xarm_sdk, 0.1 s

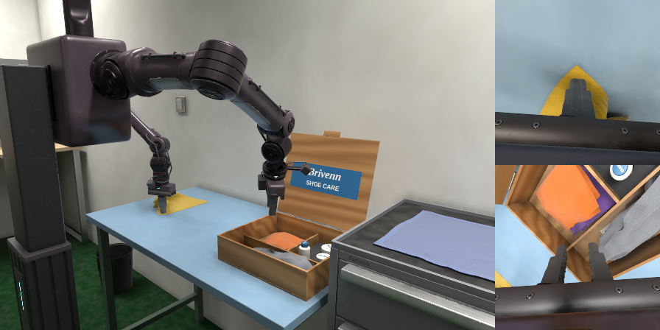R 415 -388 176, 25 28 -93, -62 -69 -38, 28. L 426 228 14, 1 0 -100, -41 91 0, 0. Base. Camera -363 -1035 523, 71 68 -21, 69 -72 0
right.set_servo_cartesian([414.6, -388.1, 175.6, -157.9, 0.2, -41.9])
right.set_gripper_position(220)
left.set_servo_cartesian([426.0, 228.2, 13.7, -180.0, 0.5, -155.8])
left.set_gripper_position(0)
base.move(0.0, 0.0, 0.0)

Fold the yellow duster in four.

right.set_servo_cartesian([414.8, -388.0, 175.6, -157.9, 0.2, -41.9])
left.set_servo_cartesian([406.6, 219.3, 11.3, -180.1, 0.0, -163.8])
base.move(-0.1, 0.0, 0.0)
